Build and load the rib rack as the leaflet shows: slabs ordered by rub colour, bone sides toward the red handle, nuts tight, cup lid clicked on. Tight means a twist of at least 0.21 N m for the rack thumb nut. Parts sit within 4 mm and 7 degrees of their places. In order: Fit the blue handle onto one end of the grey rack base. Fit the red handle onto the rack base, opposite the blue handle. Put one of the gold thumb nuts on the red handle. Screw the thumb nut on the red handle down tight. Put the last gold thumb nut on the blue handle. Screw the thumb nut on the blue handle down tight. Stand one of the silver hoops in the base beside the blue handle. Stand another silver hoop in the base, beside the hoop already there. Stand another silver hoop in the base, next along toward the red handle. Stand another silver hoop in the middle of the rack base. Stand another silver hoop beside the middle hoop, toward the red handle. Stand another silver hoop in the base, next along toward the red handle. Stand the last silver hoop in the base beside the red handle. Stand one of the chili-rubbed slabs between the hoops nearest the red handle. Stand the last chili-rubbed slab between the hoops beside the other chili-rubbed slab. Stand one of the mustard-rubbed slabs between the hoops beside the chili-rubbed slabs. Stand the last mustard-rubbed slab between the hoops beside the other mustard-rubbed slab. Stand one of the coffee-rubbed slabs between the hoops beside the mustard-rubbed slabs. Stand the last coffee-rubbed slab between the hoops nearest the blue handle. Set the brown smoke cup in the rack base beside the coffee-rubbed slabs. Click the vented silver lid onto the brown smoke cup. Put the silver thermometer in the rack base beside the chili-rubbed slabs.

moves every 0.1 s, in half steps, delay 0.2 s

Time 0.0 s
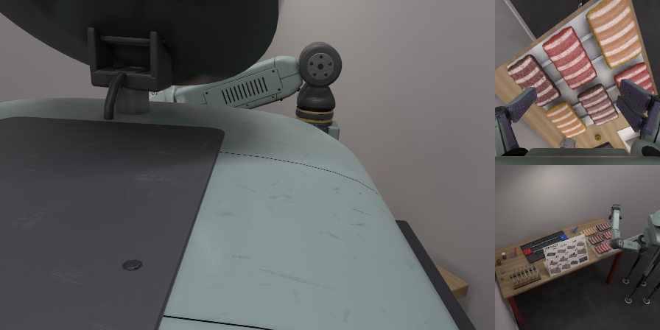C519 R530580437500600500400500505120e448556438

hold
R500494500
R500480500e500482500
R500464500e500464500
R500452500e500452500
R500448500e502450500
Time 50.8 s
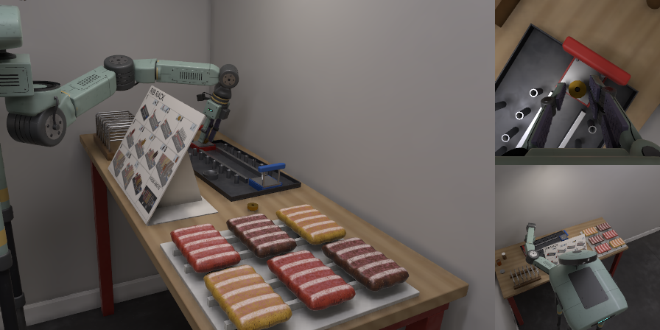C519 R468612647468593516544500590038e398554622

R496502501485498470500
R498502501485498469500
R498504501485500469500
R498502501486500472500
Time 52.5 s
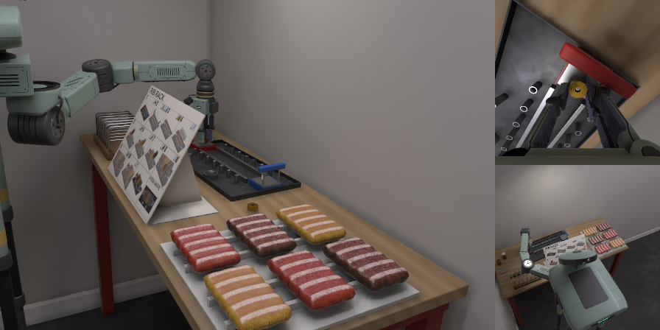C519 R467613647500600500544500590027e378558630

hold
hold
R500500500500544500500
R500500500500590500500
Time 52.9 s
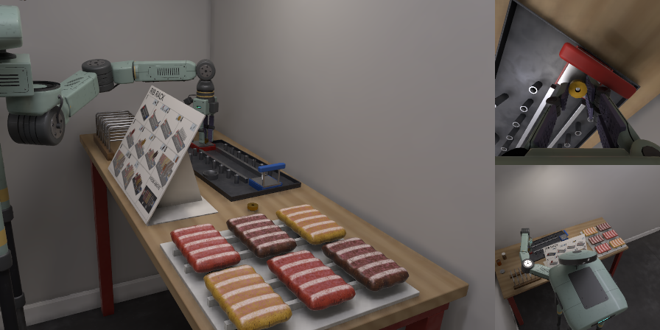C519 R467613647500600500544500590027e378558630

R500500500500612500500
R500500500500612500500
R502500500500612500500
R502500500500614500500
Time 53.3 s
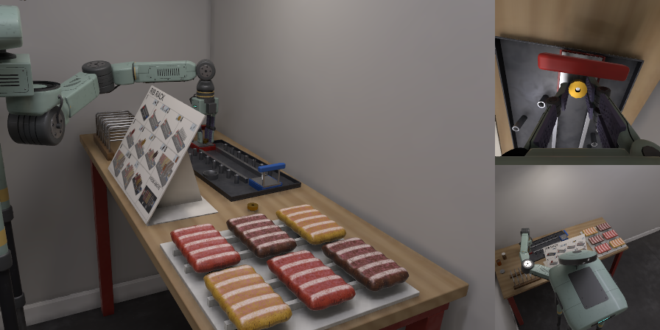C519 R467613647500600500588500548027e378560630

R502500500500612500500
R502500500500614500500
R502500500500614500500
R502500500500610500500
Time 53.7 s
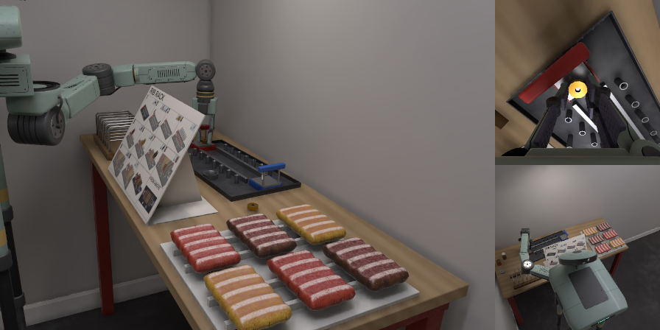C519 R467613647500600500595500468027e379562630

R502500500500612498500
R502500499500612498500
R502500499500612500500
R502500499500612500500
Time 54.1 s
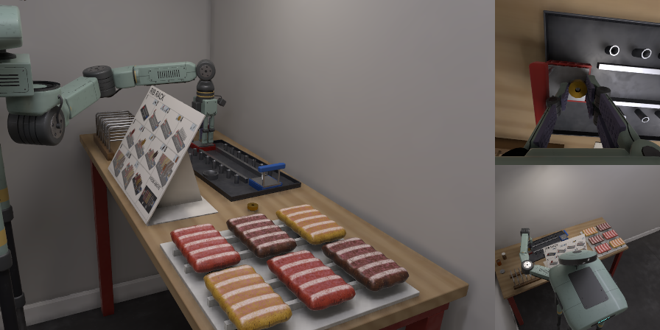C519 R467613647500600500532500405027e379564631

R502500499500612500500e504514501
R500500498500612500500
R500500498500612500500
R500500498500614500500
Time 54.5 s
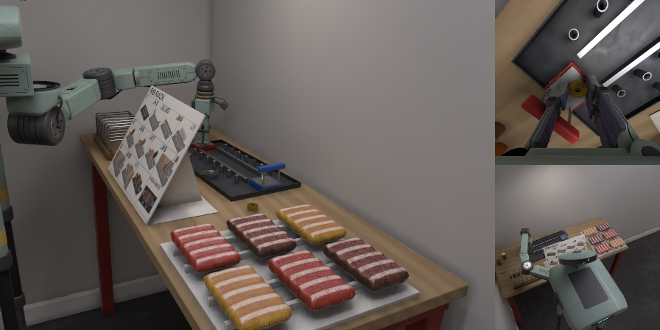C519 R467613647500600500463500407027e379566631

R500500498500612500500
R500500498500612500500
R500500498500612500500
R500500498500610500500
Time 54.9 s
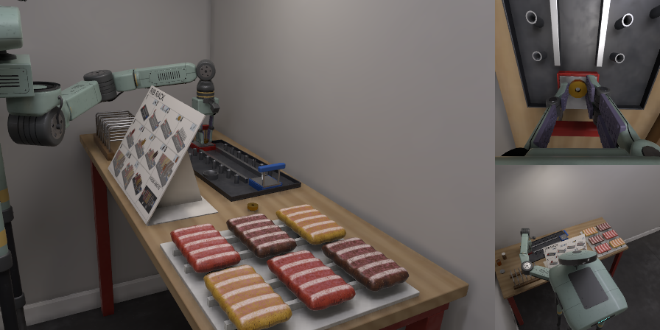C519 R467613647500600500407500464027e379567631

R500500498500612500500
R499500498500612500500
R498500500500610500500
R498500500500606500500
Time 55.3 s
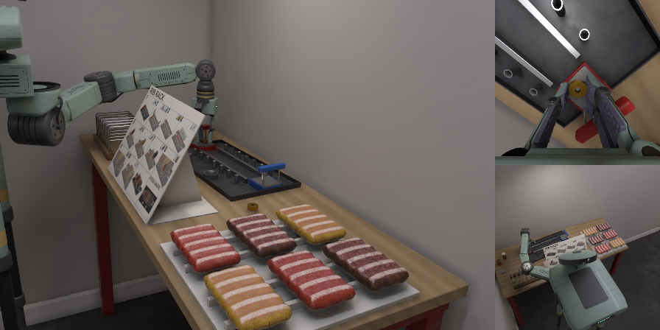C519 R467613647500600500414500552027e379568631

R498500500500566500500
R500500500500526502500
hold
hold
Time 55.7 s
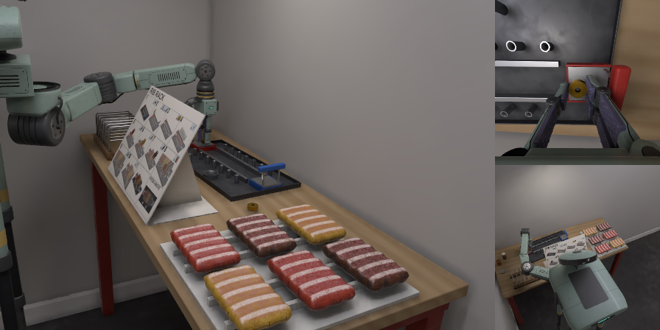C519 R467613647500600500450500587027e380568631

R498500500500498500510
R498500500500500500508
R498500500500500500500
hold
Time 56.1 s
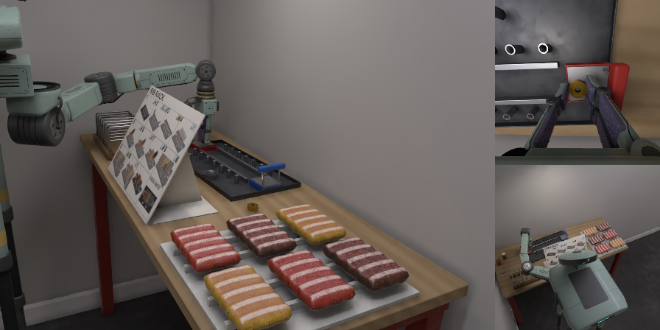C519 R467613647500600500450500587029e379568631

R502500500500492500500
R502500500500452500500
R500500500500408500500
R498500500500384500500e496504501
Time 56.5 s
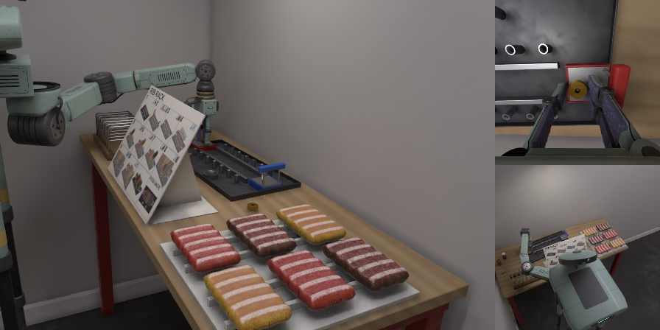C519 R467613647500600500446500584035e380568631

R500500500500378500500
R500500500500382500500
R500500500500382500500
R500500500500382500500
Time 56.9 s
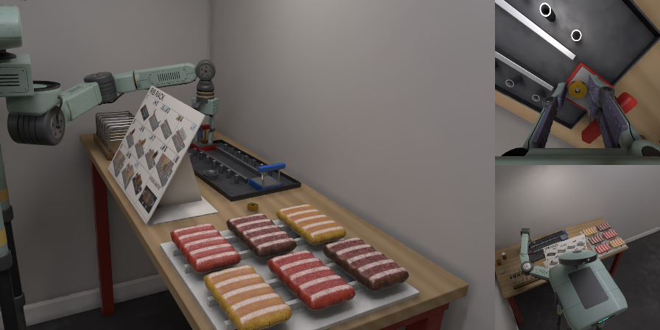C519 R467613647500600500401500517035e380568631

R500500500500380500500
R500500500500380500500
R500500502500380500500
R500500502500380500500
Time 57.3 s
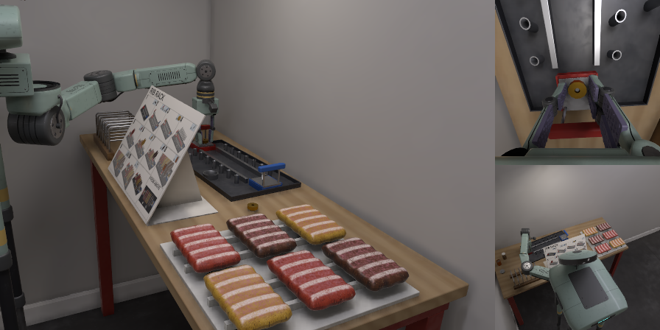C519 R467613647500600500424500435035e379566631

R500500500500382500500
R500500498500382500500
R500500500500380500500e498498500
R500498500500380500500
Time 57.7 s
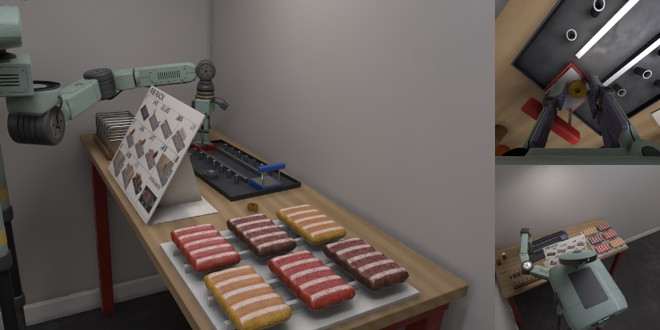C519 R467613647500600500501500400035e379565631

R500500500500380500500
R500500500502382500500
R500500500500382500500
R500500500500380500500
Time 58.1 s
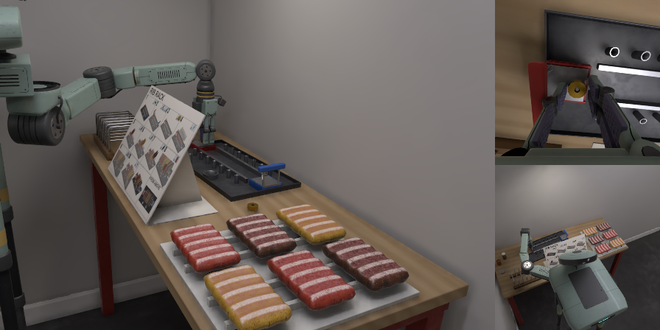C519 R467613647500600500577500436035e379563630

R500500502500382500500
R500498500500382500500
R498500500500382500500e498494500
R500500500500380500500
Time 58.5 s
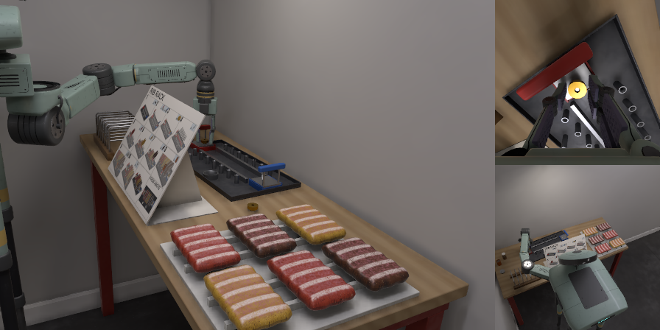C519 R467613647500600500598500517035e379560630

R500500500500388500487
R500500500500428500500
R500500500500472500500
R500500500
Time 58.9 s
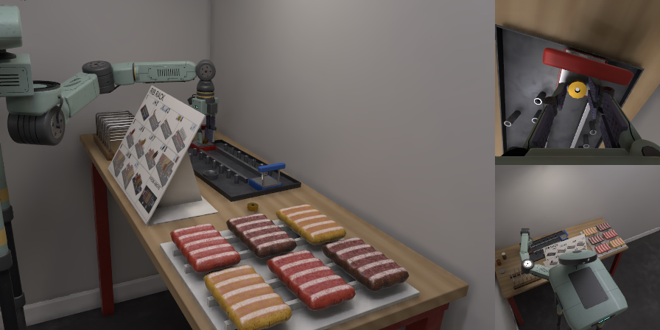C519 R467613647500600500555500584034e378559630

hold
hold
hold
R500500500500500500490
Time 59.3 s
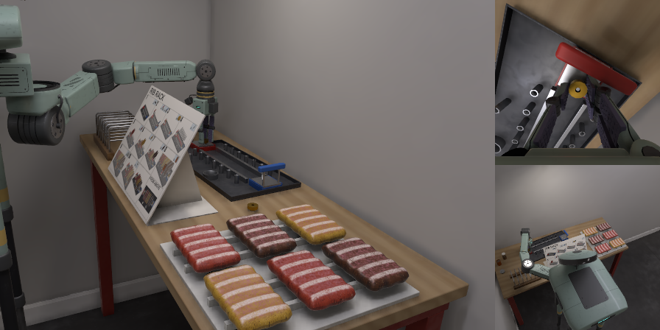C519 R467613647500600500550500586028e379559630

hold
hold
hold
hold
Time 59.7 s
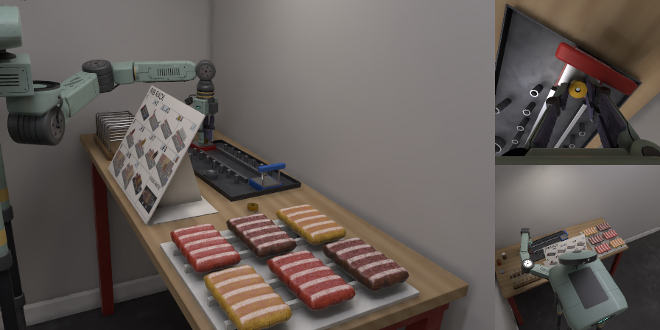C519 R467613647500600500550500586027e378559630

R500500500500546500500
R500500500500590500500
R500500500500610500500
R502500500500610500500
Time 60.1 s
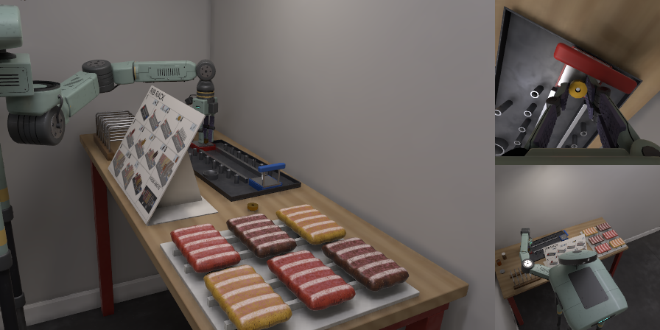C519 R467613647500600500575500566027e378560630

R502500500500612500500
R502500500500610500500
R502500500500612500500
R502500500500612500500
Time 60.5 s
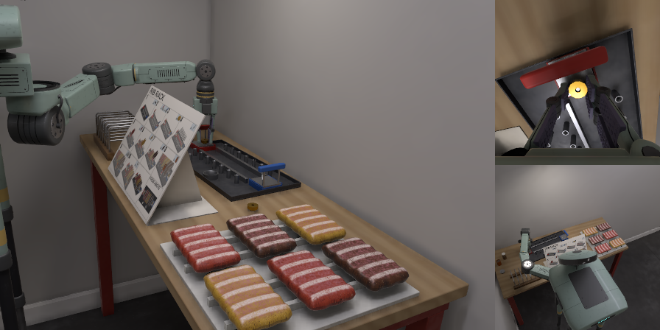C519 R467613647500600500600500502027e378562630

R502500500500612500500
R502500499500610500500e501518502
R502500499500610500500
R500500498500612500500
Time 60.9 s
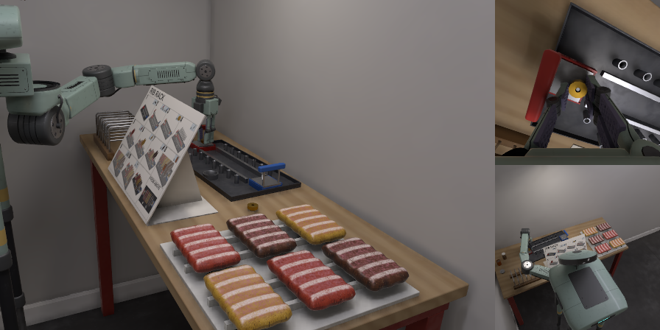C519 R467613647500600500569500428027e379564631

R500500498500612500500
R500500498500610500500
R500500498500612500500
R500500498500612500500
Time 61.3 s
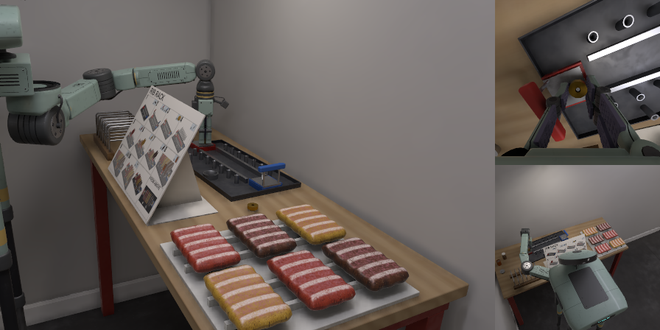C519 R467613647500600500486500401027e379566631

R500500498500614500500
R500500498500610500500
R499500498500612500500
R499500498500614500500
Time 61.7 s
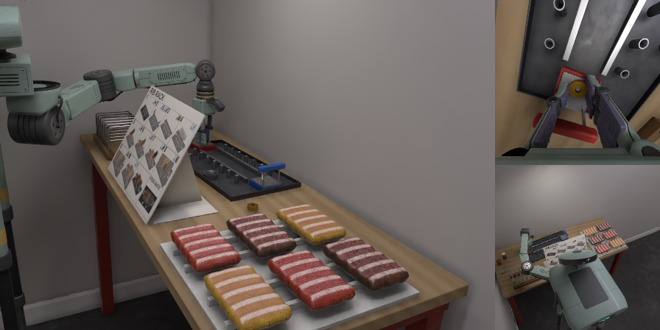C519 R467613647500600500425500434027e379567631

R499500498500612500500
R498500500500612500500
R498500500500612500500
R498500500500612500500
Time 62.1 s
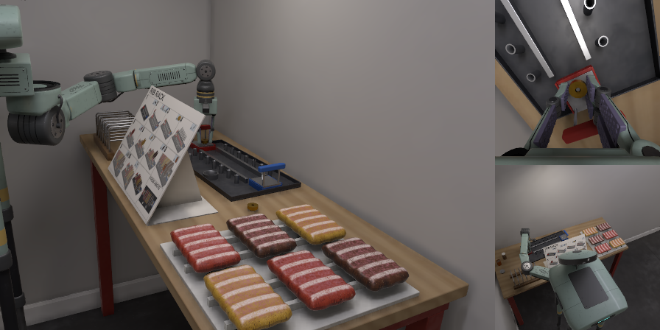C519 R467613647500600500400500510027e379568631

R498500500500612500500
R498500500500604500500
R498500500500566500500
hold
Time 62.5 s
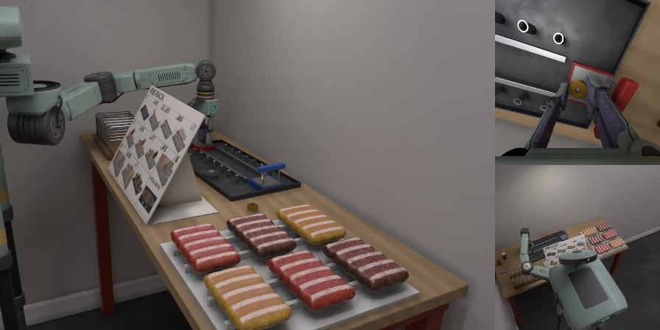C519 R467613647500600500438500579027e380568631

hold
hold
R500500502500500500510
R500500502500500500508
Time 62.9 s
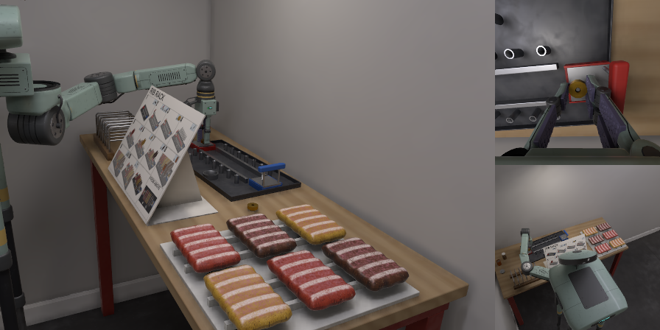C519 R467613647500600500456500590027e380568631

R500500500
hold
R500500500500472500500
R500500500500426500500e500506500
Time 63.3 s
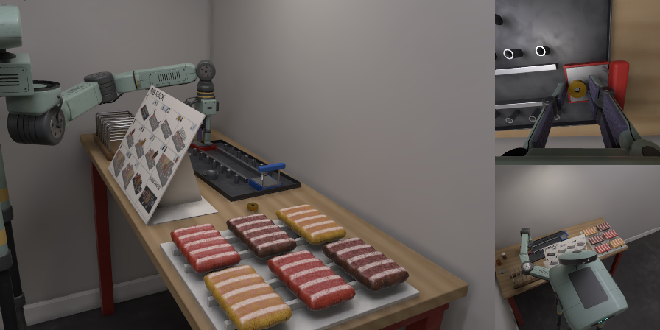C519 R467613647500600500456500590035e380568631

R500500500500394500500
R500500500500382500500
R498500501500380500500
R498500500500378500500
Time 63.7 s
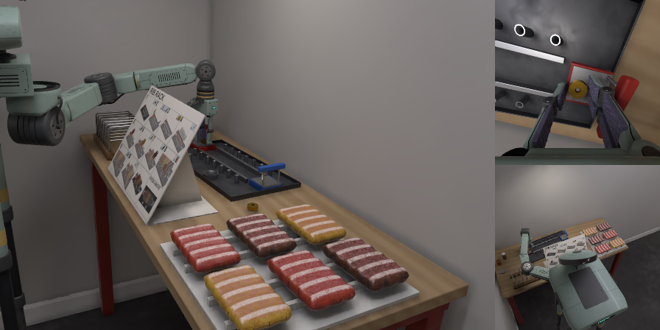C519 R467613647500600500410500544035e380569631

R500500500500378500500
R502500500500378500500
R500500500500380500500
R500500500500384500500
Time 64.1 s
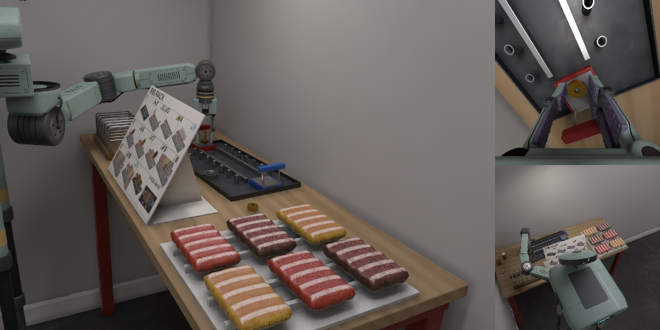C519 R467613647500600500405500468035e379567631

R500500500500380500500e500498500
R500500500500380500500
R500500500500380500500
R500500500500380500500
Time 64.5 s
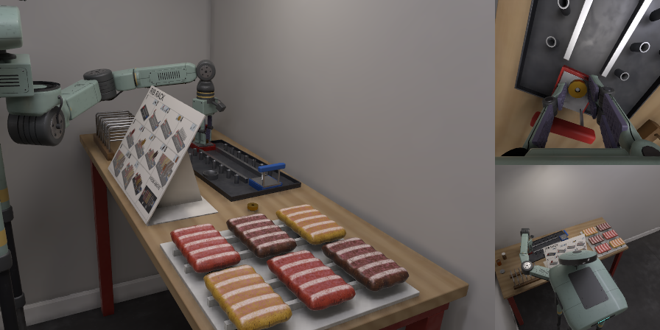C519 R467613647500600500462500407035e379566631

R500500500500380500500
R500500500500378500500
R500498500500382500500e498496500
R500500500500380500500
